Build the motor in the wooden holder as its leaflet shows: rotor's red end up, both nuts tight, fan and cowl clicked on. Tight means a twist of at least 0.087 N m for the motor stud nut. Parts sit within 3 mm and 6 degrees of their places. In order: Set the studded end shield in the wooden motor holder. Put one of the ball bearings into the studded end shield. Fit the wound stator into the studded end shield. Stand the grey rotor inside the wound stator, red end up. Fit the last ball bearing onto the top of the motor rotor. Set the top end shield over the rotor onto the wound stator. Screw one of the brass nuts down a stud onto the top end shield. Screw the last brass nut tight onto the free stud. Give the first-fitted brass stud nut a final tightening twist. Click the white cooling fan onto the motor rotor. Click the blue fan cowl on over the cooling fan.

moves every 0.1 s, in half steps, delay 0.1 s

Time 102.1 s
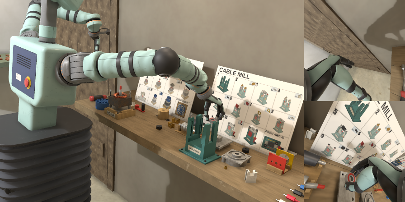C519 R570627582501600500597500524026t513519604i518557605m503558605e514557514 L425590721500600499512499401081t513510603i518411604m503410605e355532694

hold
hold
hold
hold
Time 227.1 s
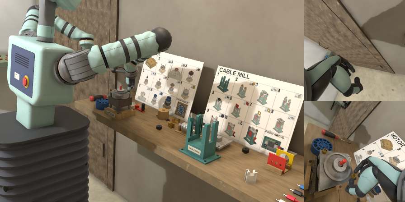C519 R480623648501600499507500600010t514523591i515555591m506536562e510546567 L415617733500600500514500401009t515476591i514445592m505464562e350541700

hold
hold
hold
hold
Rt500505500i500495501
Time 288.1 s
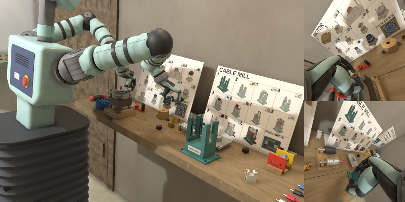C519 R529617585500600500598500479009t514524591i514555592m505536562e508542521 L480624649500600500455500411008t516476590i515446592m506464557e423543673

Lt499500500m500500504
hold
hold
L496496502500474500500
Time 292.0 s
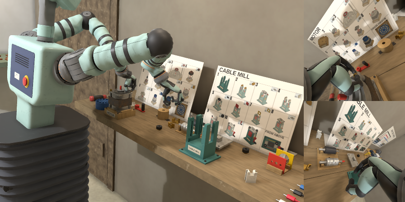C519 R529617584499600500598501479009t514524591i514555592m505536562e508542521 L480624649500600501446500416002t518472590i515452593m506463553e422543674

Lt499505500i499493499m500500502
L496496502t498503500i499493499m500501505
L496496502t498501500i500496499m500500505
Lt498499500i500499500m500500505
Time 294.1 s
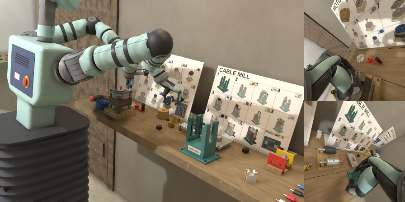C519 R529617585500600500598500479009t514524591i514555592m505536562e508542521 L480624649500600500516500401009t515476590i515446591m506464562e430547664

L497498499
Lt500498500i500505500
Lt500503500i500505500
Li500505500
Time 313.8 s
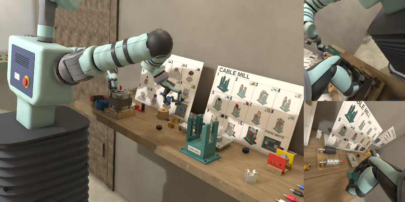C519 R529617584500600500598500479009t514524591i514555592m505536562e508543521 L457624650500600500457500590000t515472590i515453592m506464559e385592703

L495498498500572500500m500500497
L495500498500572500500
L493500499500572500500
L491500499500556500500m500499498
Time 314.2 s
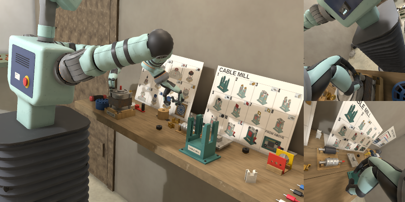C519 R529617584499600500598501479009t514524591i514555592m505536562e508543521 L457624649500600500507500600001t518471590i515453592m506464555e395586700

L494500500500526500500
hold
hold
hold
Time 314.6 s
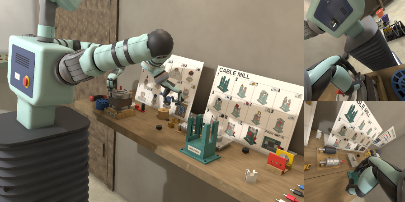C519 R529617584499600500598501479009t514524591i514555592m505536562e508543521 L457624649500600500532501595001t518471590i515453593m506463553e401582698

hold
Lt499489494i503512492
Lt500499500i500501500
Lt500501500i500499500
Lt500502500i500498500
Lt500503500i500498500
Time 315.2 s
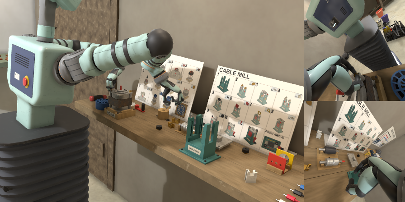C519 R529617585500600500598500479009t514524591i514555592m505536562e508543521 L457624649499600500532500595003t518472590i515452593m506463553e401582698

Lt500503500i500497500
Lt498505500i499493499m500501503
Lt498502500m500500505
Lt497500500i499497499m500500505
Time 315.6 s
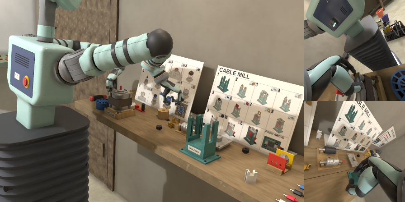C519 R529617585499600500598501479009t514524591i514555592m505536562e508543521 L457625649499600500532500595009t517476590i515447592m506463555e401582698

Lm500500505
Li500501500m500500504
Lm500500503
hold
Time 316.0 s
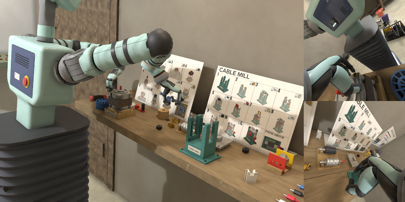C519 R529617585500600500598500479009t514524591i514555592m505536562e508543521 L457625649500600500532500595009t515476590i514445592m506463561e401582698

Lm500500501
hold
L498496501500486500500
L498496501500460500500
L496498502499440498500
L496498502499434498500
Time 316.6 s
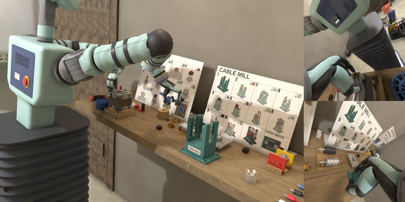C519 R529617584499600500598501479009t514524591i514555592m505536562e508543521 L457624649499600500518500598009t515475590i514445592m506463562e398584699

L496498502500434500500e454534509
L498498501500436500500
L498498501499450498500
L497498499497476499500
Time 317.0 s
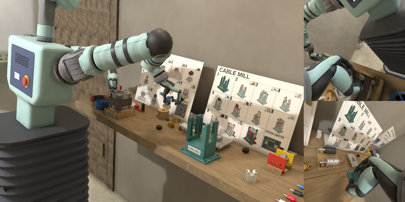C519 R529617585500600500598500479009t514524591i514555592m505536562e508542521 L457624650500600500468500595009t515475590i514445592m506463562e387591702

hold
hold
Lt500498500i501503500
Lt500496500i501505500
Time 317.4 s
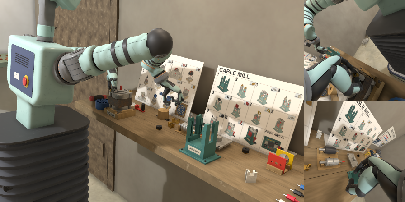C519 R529617585500600500598501479009t514524591i514555592m505536562e508542521 L457625650500600499458501591009t515475590i514445592m506463562e385592703

Li501505500
Li500505500
Li500505500
Lt499503500i500505500
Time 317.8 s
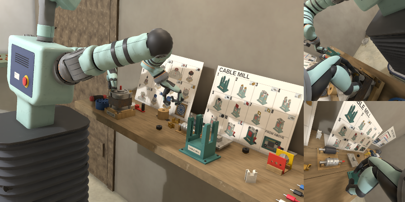C519 R529617585500600500598500479009t514524591i514555592m505536562e508542521 L457625650500600499459501591003t515472590i515451592m506463562e385592703

Lt500499498i501504497
Lt501489494i502511492m500500498
Lt502481489i504517486m500500497
Lt503481489i504518486
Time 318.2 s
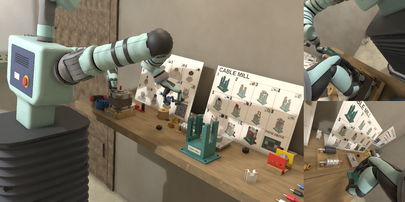C519 R529617584499600500598501479009t514524591i514555592m505536562e508542521 L457625650500600499459501591001t515472589i516453591m506463562e385592703

L496496500500506500500t502480488i502520485m500500497
L497496499502530499500
L497498499502556499500t504480487i505520484m500500497
L497498499500570500500
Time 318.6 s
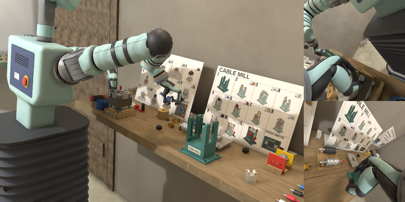C519 R529617584500600500598500479009t514524591i514555592m505536562e508542521 L457624650500600500468500595001t514471590i516453592m506463558e387591702

L497498499500572500500
L495500498500572500500i505521483m500500498
L495500498500566500500
L494498500502542499500t499481488i505519485m500500498
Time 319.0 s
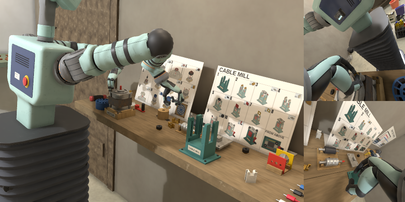C519 R529617584499600500598501479009t514524591i514555592m505536562e508542521 L457624649500600499521501598001t518472590i515453592m506463556e398584699

Lt499479487i505521483m500499498
hold
hold
Lt499489494i503512492
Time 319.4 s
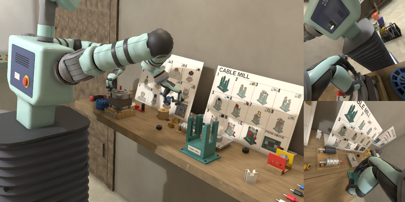C519 R529617584499600500598501479009t514524591i514555592m505536562e508542521 L457624649500600500539500592001t518471590i515453593m506462553e402581698

Lt501500500i500501500m500501501
Lt500501500i500499500
Lt501502500i500498500
Lt500503500i500498500
Lt500504500i500497500
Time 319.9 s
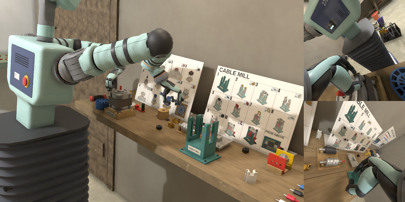C519 R529617585500600500598500479009t514524591i514555592m505536562e508542521 L457624649500600500538500592003t518472590i515451593m506463554e402581698

Lt498504500i499493499m500500503
L497498499t497502500i499495499m500500505
L497498499t497500500m500501506
Lm499500505
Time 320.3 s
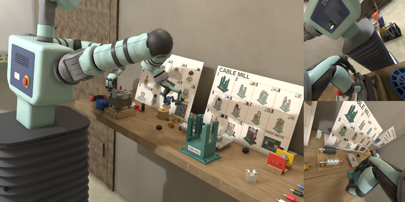C519 R529617585499600500598501479009t514524591i514555592m505536562e508542521 L457624649500600500538500592009t517476590i514446592m506463556e402581698

hold
Lt499500500m500500502
hold
Li500501499m500500501
hold
L497492499i500501500
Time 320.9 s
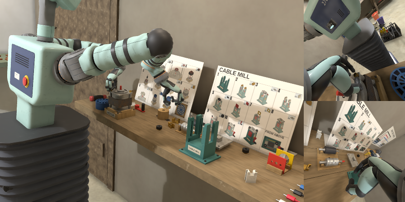C519 R529617585500600500598501479009t514524591i514555592m505536562e508542521 L457624649500600500538500592009t515476590i514445592m505464562e402581698

L497482499
L497466499
L496448502
L496446502
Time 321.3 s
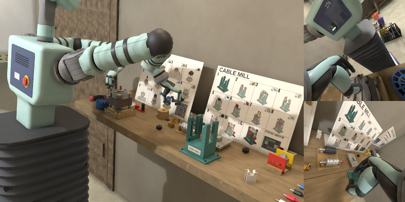C519 R529617585500600500598501479009t514524591i514555592m505536562e508542521 L457619649500600500538500592009t515476590i514446592m505464562e402579698

L497458499
L497476499
L498490501
hold
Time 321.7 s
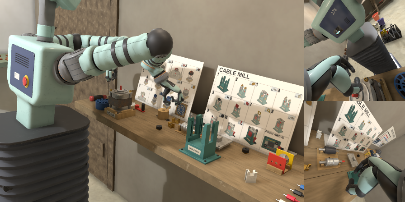C519 R529617584500600500598501479009t514524591i514555592m505536562e508542521 L457612649500600500538500592009t515476590i514446592m505464562e402574698

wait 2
Lt500500501i500499501m500500501
Lt500505506i499492508m500500508
Lt500518513i499480513m499488529
Lt500526513i501471511m498463541
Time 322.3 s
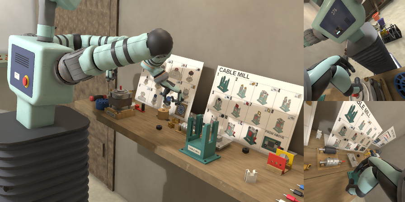C519 R529617585500600500598501479009t514524591i514555592m505536562e508542521 L457612649500600500538500592010t515477592i514443595m505464564e402574698

Lt499527507i503475504m499450533
Lt498520501i504486499m500463516
Li503495499m500479502
Lm500490499
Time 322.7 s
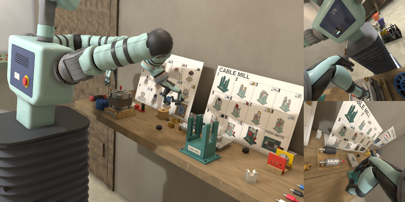C519 R529617585500600500598501479009t514524591i514555592m505536562e508542521 L457612649500600500538500592077t514506604i516413605m504421606e402574698

Lm500493499
hold
hold
L500494506500510500500t500492501i500504501m500504500
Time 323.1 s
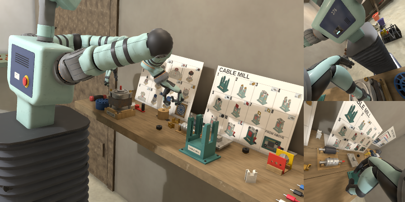C519 R529617585500600500598501479009t514524591i514555592m505536562e508542521 L457612649500600500538500592081t513510603i518411604m504411605e402574698

L504494516500524500500t500486501i500510501m500510500
L513502531500544500500t500484501i500513501m500512500
L522514547500564500500t500487500i500511500m500512500
L529524557502578499500t500487500i500510500m500512500
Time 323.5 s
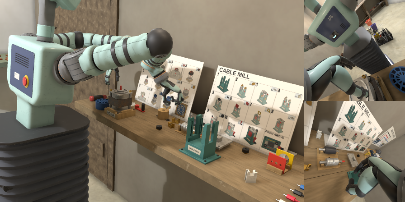C519 R529617585500600500598500479009t514524591i514555592m505536562e508542521 L459612653500600500555500584066t513498604i518421606m504419605e406569695

L531530563502586499500t500493500i500510500m500512500
L530532566502590499500i500506500m500508500
L528534566503592497500t500488499i500504500m500502500
L529540568503592497500t500499500m500502500
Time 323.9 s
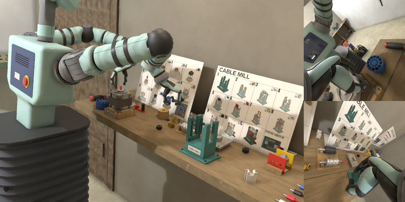C519 R529617585500600500598500479009t514524591i514555592m505536562e508542521 L466619667499600499594501535043t513488604i518433606m504433605e420559683

L529544568504592498500t500496499i500505499m500503499
L531550567504592498500t501484496i500515497m500509498
L530556566503588497500t500501500i500501500m500501500
L525558554501574497500i500498501m500500501
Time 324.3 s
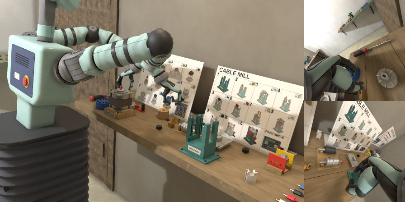C519 R529617584500600500598500479009t514524591i514555592m505536562e508542521 L473630681500600499595500467030t513480604i518439605m504437604e427560674

L517554541501558497500i500494501
L510544524501538497500
L502530510501518497500
L499514503
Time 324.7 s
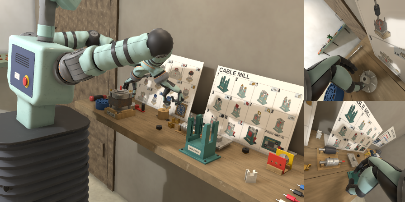C519 R529617585500600500598500479009t514524591i514555592m505536562e508542521 L478641691500600499572500430034t513484604i518437605m504437605e428566674

hold
hold
hold
L496504502
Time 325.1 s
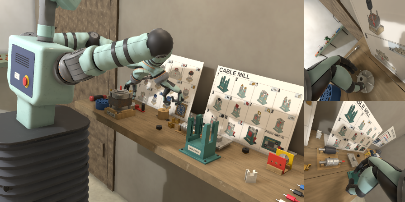C519 R529617584500600500598501479009t514524591i514555592m505536562e508542521 L478644691500600500570499429035t513484604i518437605m504437605e428567674

L498510501503500501500
L497512499
L497512499
L497512499
